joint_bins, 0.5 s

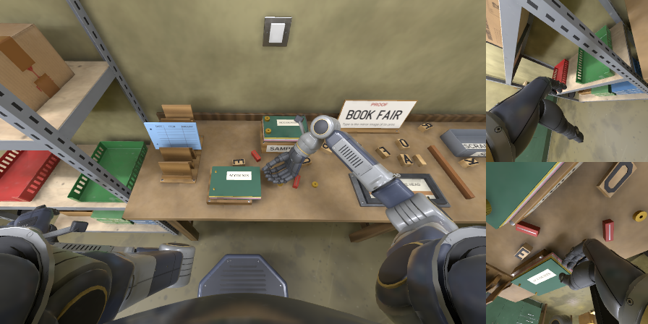R joints 48 53 -79 83 86 -89 109, 438 -86 75, -25 91 -33, -1 -34 -94, 16, tips 15 31 125, 21 62 125, 4 62 125, -12 63 122, -28 65 109. L joints -14 13 97 122 14 -80 -60, 227 543 85, -7 34 -94, -85 -51 -13, 96, tips 15 12 123, 21 -106 124, 4 -106 125, -13 -107 122, -28 -104 102. Torso joints 599. Base. Head 0 56. Camera 104 0 628, 56 0 -83, 0 -100 0

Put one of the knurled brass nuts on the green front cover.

134 157 137 143 141 103 147 41 128 128 128 128 128 128 128 128 128 128 128 128 128 128 128 127 128 129 128 128 128 128 255 128 128 128 128 128 128 128 128 128 128 128 128 128 128 128 128 128 128 128 128 128
